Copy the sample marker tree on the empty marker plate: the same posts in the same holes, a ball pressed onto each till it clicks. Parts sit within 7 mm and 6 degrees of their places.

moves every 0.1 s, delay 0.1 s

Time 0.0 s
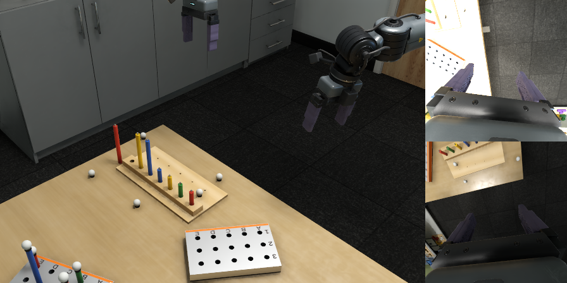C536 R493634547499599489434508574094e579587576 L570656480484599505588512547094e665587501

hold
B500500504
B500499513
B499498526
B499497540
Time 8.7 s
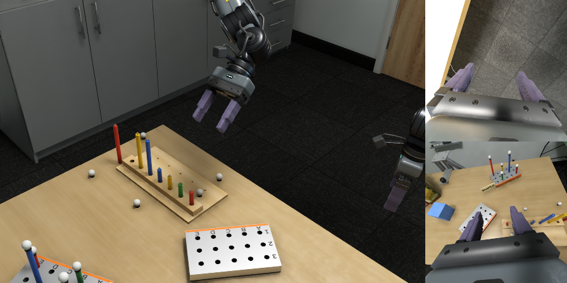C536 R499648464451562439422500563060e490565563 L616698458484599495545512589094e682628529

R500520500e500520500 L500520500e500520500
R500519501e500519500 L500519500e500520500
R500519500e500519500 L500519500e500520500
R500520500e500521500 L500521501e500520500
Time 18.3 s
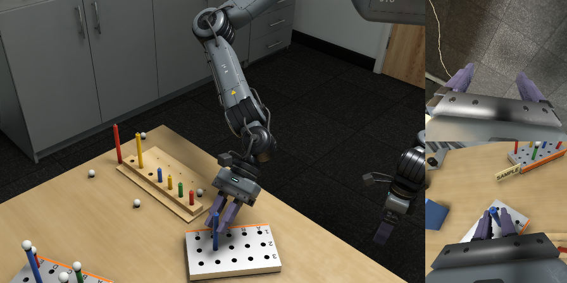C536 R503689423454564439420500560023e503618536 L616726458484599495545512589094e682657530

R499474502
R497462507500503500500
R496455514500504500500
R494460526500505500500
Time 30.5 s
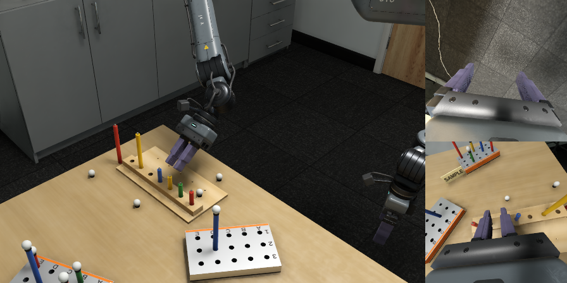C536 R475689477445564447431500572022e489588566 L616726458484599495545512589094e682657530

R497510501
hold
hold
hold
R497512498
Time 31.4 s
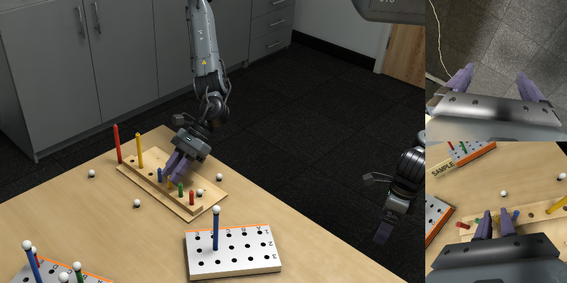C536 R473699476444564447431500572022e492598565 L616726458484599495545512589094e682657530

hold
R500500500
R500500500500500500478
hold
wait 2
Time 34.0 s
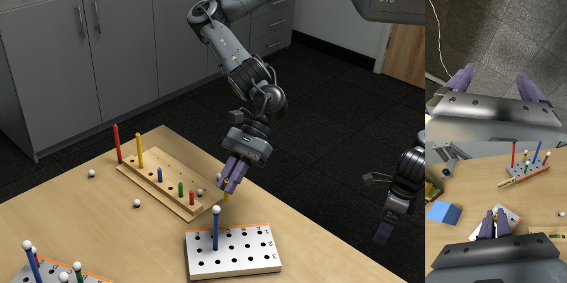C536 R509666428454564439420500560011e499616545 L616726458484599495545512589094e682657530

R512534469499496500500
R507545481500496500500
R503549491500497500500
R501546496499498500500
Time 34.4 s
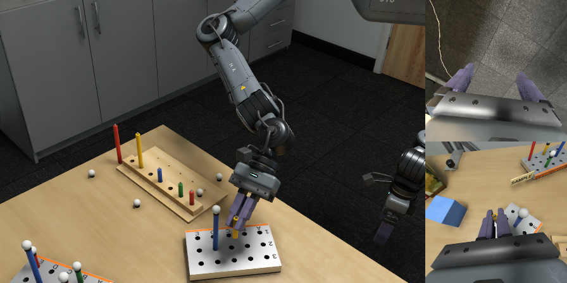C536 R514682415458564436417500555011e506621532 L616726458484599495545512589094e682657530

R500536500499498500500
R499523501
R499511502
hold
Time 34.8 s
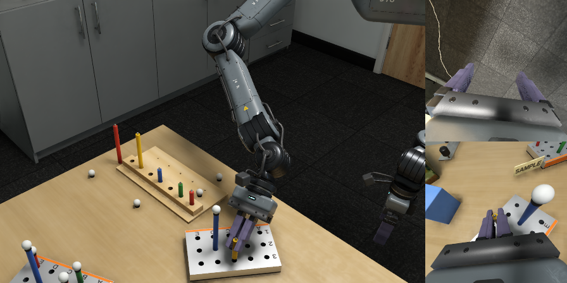C536 R514695414459564435415500553011e510625529 L616726458484599495545512589094e682657530

R499501501
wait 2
R500500500
R500501500
R501503500
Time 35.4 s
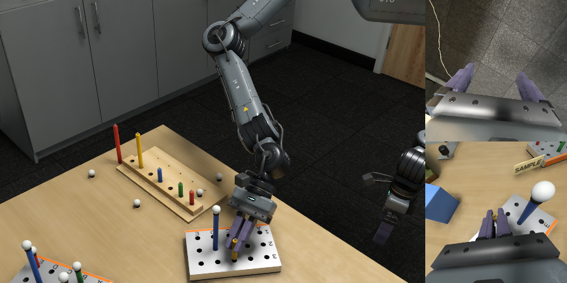C536 R514696414459564435415500553011e510625529 L616726458484599495545512589094e682657530

R501504501
R500504501
R500504500
R500505500
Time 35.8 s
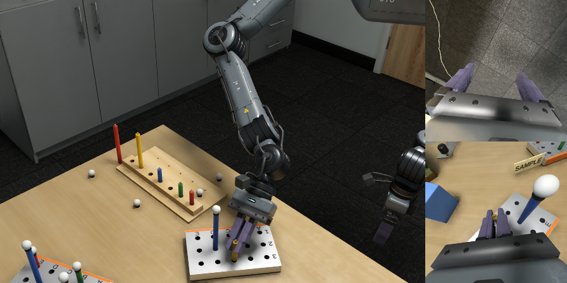C536 R514697415459564435415500553011e510625529 L616726458484599495545512589094e682657530

R500504500
R500503501
hold
hold
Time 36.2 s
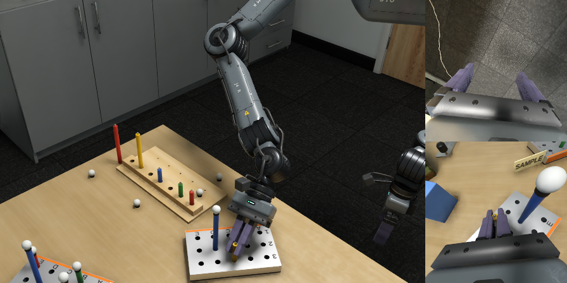C536 R514699415459564435415500553011e511626529 L616726458484599495545512589094e682657530

hold
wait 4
R500505501
R499510501
R500510501
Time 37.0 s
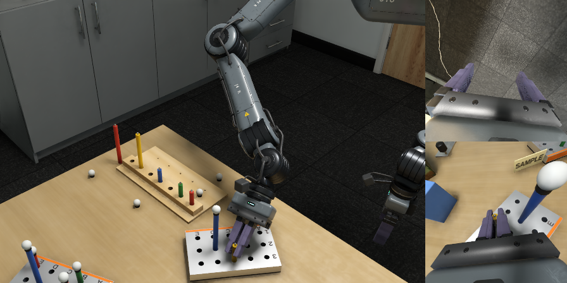C536 R514700415459564435415500553011e511626529 L616726458484599495545512589094e682657530

R500506501501500500515
hold
hold
R500501500
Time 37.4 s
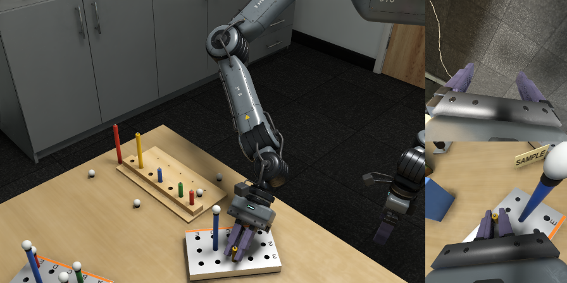C536 R514702415459564435415500553023e512627528 L616726458484599495545512589094e682657530

hold
hold
hold
hold
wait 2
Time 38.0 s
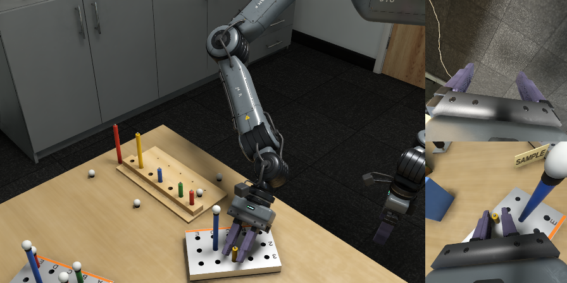C536 R514703415459564435415500553026e512627528 L616726458484599495545512589094e682657530

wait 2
R504490506500500500510
R508479514500501500500
R512471523500502500500
R515465529501502500500
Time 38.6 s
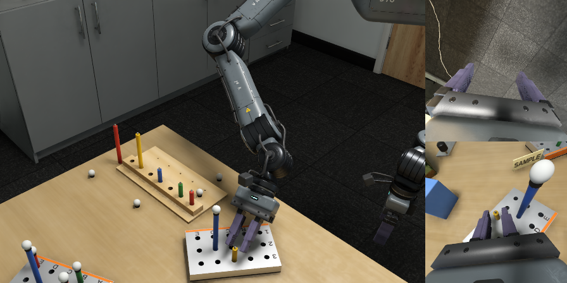C536 R517694421458564436416500555031e507624533 L616726458484599495545512589094e682657530

R515462532501503500500
R514462535500504500500
R513465538500504500500
R511470541501503500500
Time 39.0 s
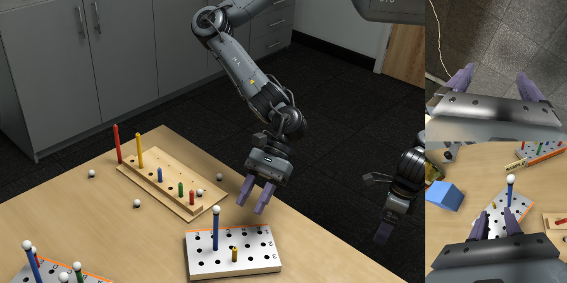C536 R523679434455564438419500558036e502619540 L616726458484599495545512589094e682657530

R506479545501503499500
R499491548500504499500
R489508546500504500500e485469512
R479521542501504500500e489475508
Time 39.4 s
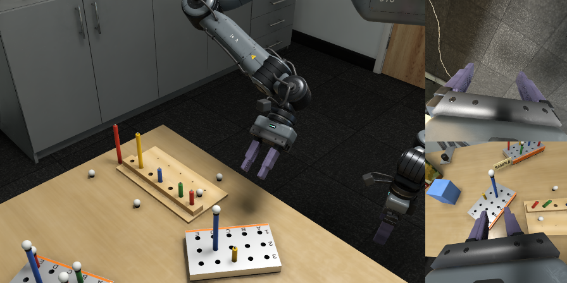C536 R525672454453565440422500562036e495608550 L616726458484599495545512589094e682657530

R472528538501504500500e493482510
R465529531500504500500
R462531524500503500500
R459530516501503500500
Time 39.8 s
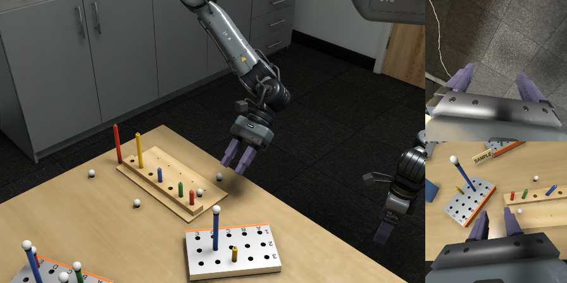C536 R512685470450566444425500566036e491599555 L616726458484599495545512589094e682657530

R461530511501503500500
R466529507500503499500
R478524503
R489517501
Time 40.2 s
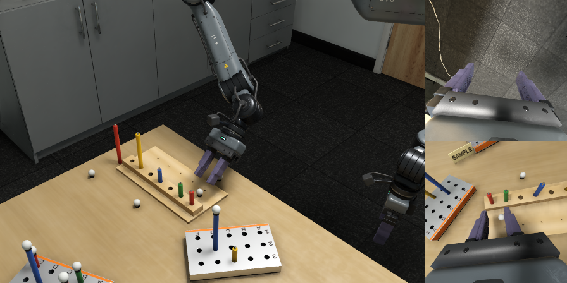C536 R495698474448566446428500570036e491598558 L616726458484599495545512589094e682657530

R496509500
hold
hold
R499508498
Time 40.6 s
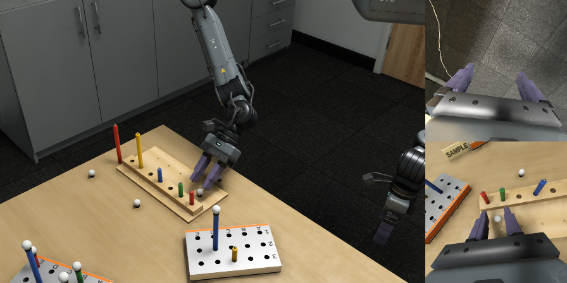C536 R494701475448566446428500570036e492600558 L616726458484599495545512589094e682657530

R497516497
R498516497
R498512498
R499507499
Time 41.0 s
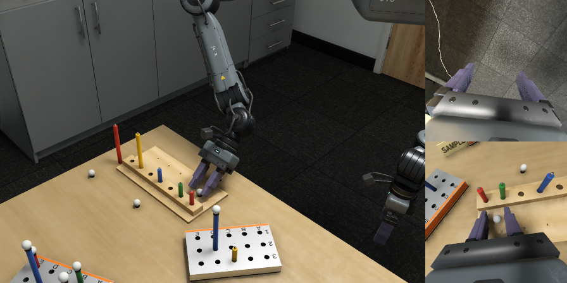C536 R493707473448566446428500570036e493604556 L616726458484599495545512589094e682657530

hold
hold
R500500500501501500464
hold
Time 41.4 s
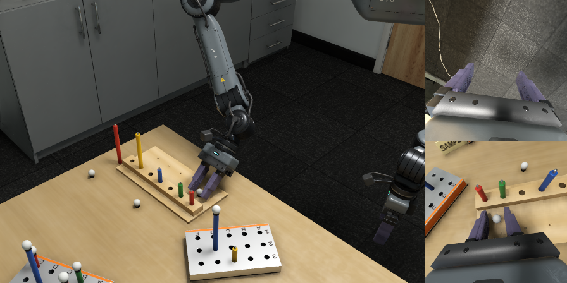C536 R492708473448567447429500570036e493605556 L616726458484599495545512589094e682657530

R500500499500500500500
R500500500
hold
hold
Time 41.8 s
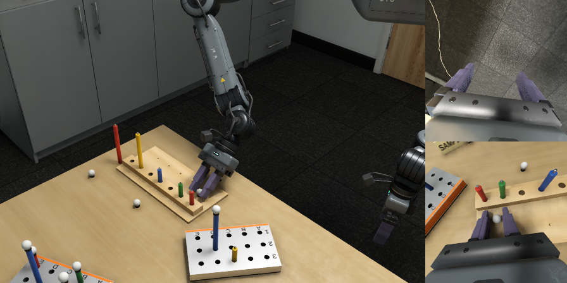C536 R492708473448567447429500570018e493605556 L616726458484599495545512589094e682657530

hold
hold
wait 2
R503488499500499500500
R508477497
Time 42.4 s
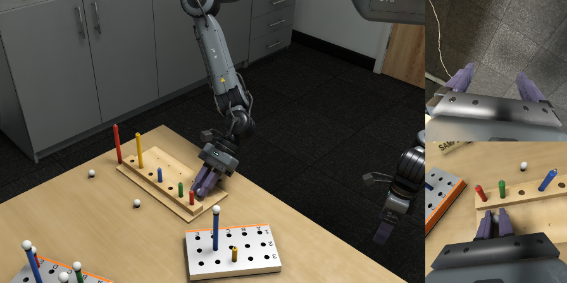C536 R493708473448567447428500570017e493605556 L616726458484599495545512589094e682657530

R522474492500497500500
R537476486500495500500
R542480477500494500500
R538483468500494500500
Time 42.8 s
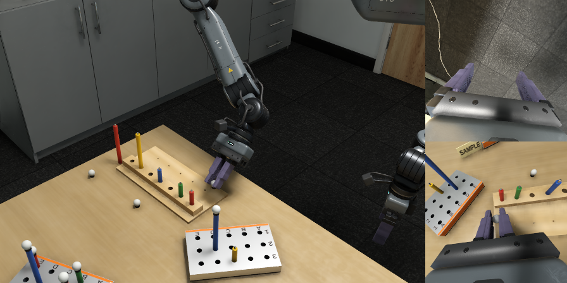C536 R507696467452567443424500565017e493603555 L616726458484599495545512589094e682657530

R527485458499494500500
R516488452500493500500
R508489448500493500500
R503490447500493500500
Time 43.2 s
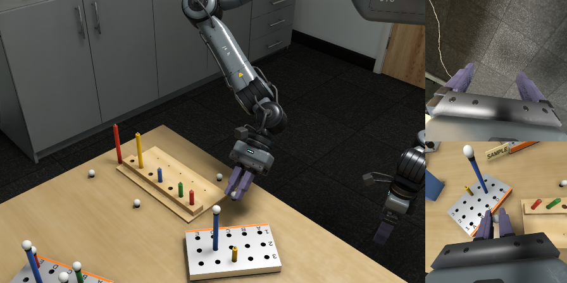C536 R515690449457566439418500558017e495608548 L616726458484599495545512589094e682657530

R500491447500493500500e508509474
R499492448500494499500e510508471
R499495450500495499500
R499501456500495500500
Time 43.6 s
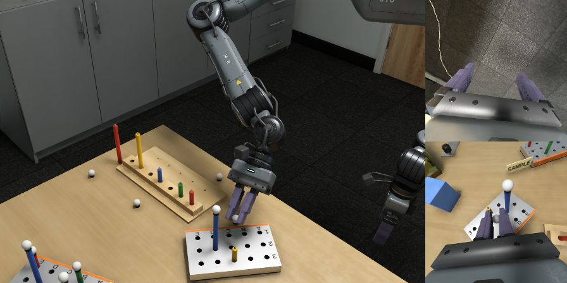C536 R514686425463567435413500550017e499612537 L616726458484599495545512589094e682657530

R500508473
R500512489500499500500
R500510499500499500500
hold
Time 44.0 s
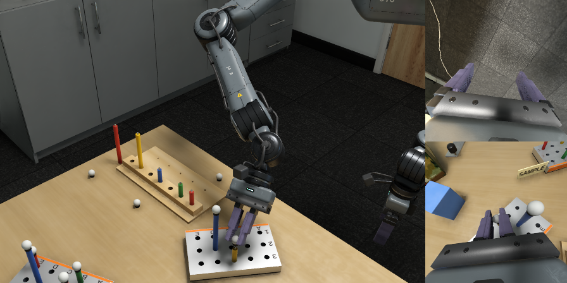C536 R514690415466567434411500546017e504616528 L616726458484599495545512589094e682657530

hold
hold
R499502500
R499504500
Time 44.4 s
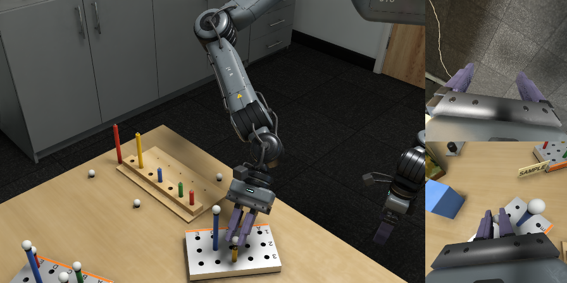C536 R514690415466567434411500546017e504616528 L616726458484599495545512589094e682657530

R500504500
R501504500
R501505500
R500505500
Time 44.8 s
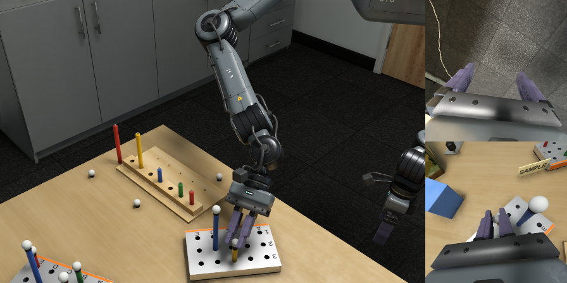C536 R514692415466567434411500546017e504617528 L616726458484599495545512589094e682657530

R500504500
hold
hold
hold
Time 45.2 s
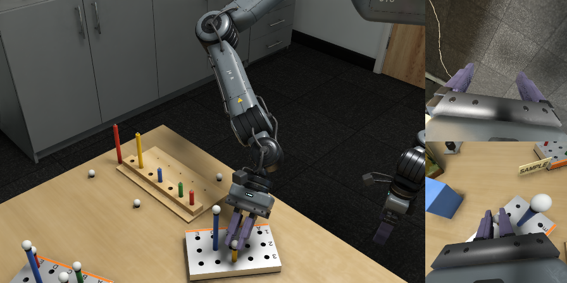C536 R514693414466566434411500546017e505617527 L616726458484599495545512589094e682657530

R501505502
R501508503
R501510504
R502512505
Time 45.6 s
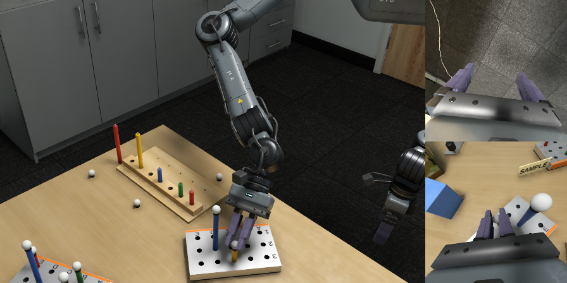C536 R514693414466566433411500546017e505617528 L616726458484599495545512588094e682657530

R502512505
hold
hold
R501506504
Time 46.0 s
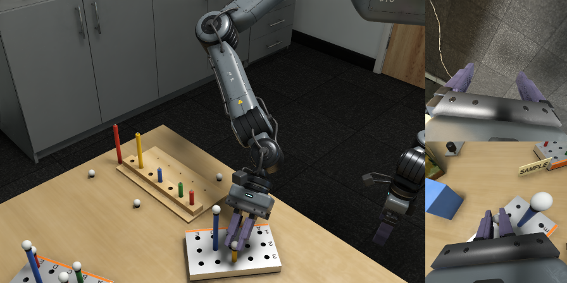C536 R514694414465565432411501546017e505618528 L616726458484599495545512588094e682657530

R501501502503500500514
R500500501502500500500
hold
R500499500
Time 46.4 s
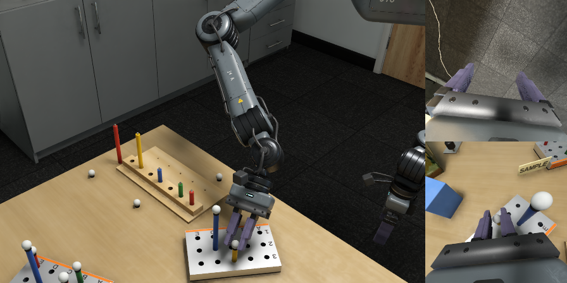C536 R514694415466567434411500546031e505617528 L616726458484599495545512589094e682657530

hold
hold
hold
R502490507
R505479515500501500500
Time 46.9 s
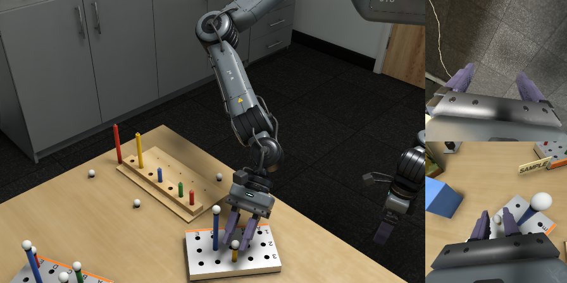C536 R514693415466567434411500546031e505617527 L616726458484599495545512589094e682657530

R504471526500503500500
R503465533500505500500
R495466539500506500500
R486472541500506500500
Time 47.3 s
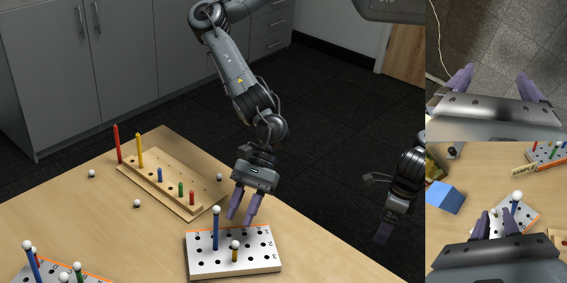C536 R516679428462567436414500551031e497609539 L616726458484599495545512589094e682657530

R475482541500506501500
R466491541499506501500
R461496540499506500500
R460499539500506500500
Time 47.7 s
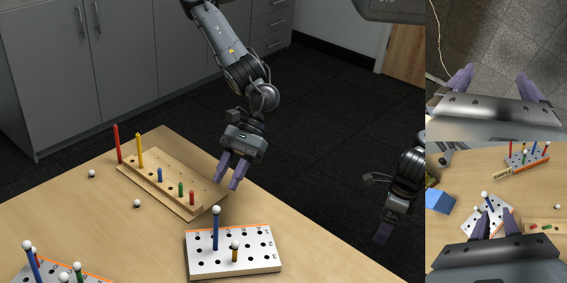C536 R506672444457566438418500557031e491599550 L616726458484599495545512589094e682657530

R460499538500507500500
R461499538500507500500
R461499539500507500500
R461499539500507501500
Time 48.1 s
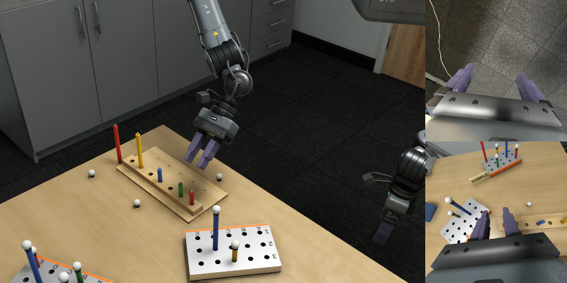C536 R489672462451566443424500565031e488584562 L616726458484599495545512589094e682657530

R460499539500506501500
R460498539499506500500
R461499539500507500500
R461499539500507501500
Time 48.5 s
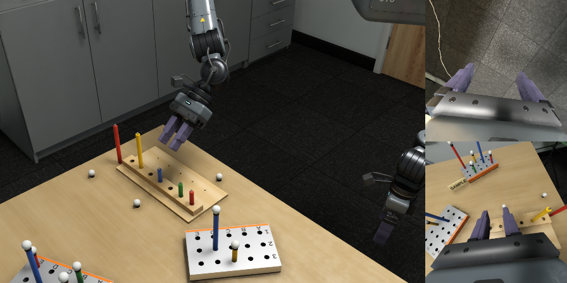C536 R471671479445565448431500573031e488569568 L616726458484599495545512589094e682657530

R461498538499506501500
R461499538500506500500
R460500538500506500500
R461502538500506501500e503492506
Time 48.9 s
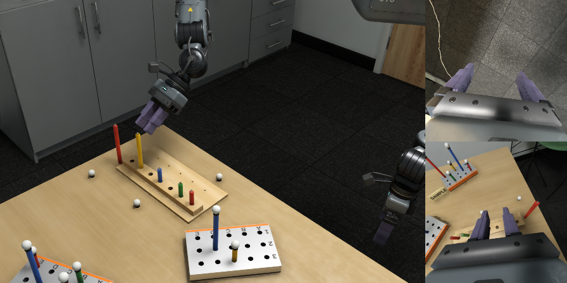C536 R454670497440564453439500579031e490559571 L616726458484599495545512589094e682657530

R464510532500505501500
R468518524500504500500
R479520513500503500500
R490517504500502500500
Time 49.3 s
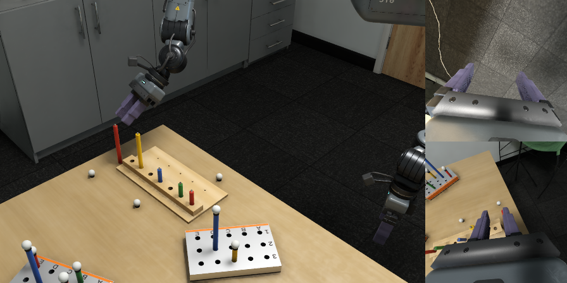C536 R438675511436564458445500584031e490559572 L616726458484599495545512589094e682657530

R497510500
hold
hold
R497512498
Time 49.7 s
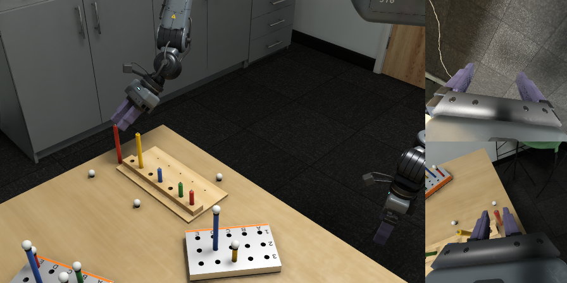C536 R435679512435564459447500585031e489564571 L616726458484599495545512589094e682657530

R494525496
R495526496
R496519498
R497510499
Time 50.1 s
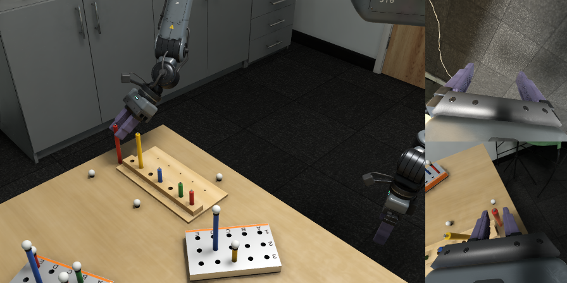C536 R433689511435564459447500585031e488574569 L616726458484599495545512589094e682657530

hold
R500500500
R501500500500500500469
hold
R500500500
hold
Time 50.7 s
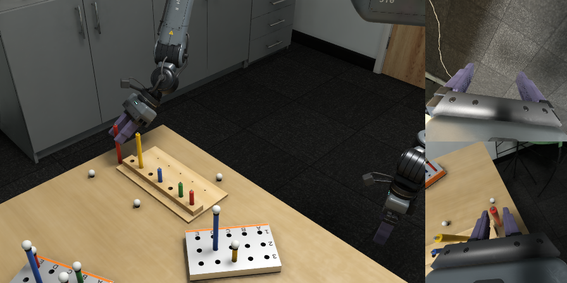C536 R433690511435564459447500585031e488575569 L616726458484599495545512589094e682657530

hold
hold
hold
hold
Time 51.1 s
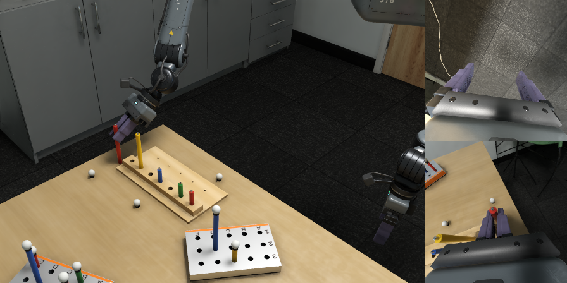C536 R432690511435564459447500585011e488575569 L616726458484599495545512589094e682657530

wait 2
R500488500
R501474499500499500500
R500459498500498500500
R502450497500496500500
